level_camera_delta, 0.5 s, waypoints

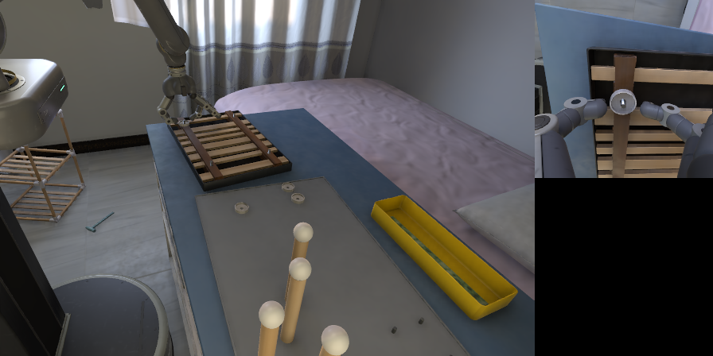R -271 536 1098, 4 100 3, 88 -5 47, 43, tips 0 -34 158, 30 124 158, 0 32 160, -30 123 158. Base. Camera 1366, 4 57 82, 100 -7 0

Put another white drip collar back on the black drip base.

R545464461500503500501t500500500i500501499m500500500r500502498 B500500500
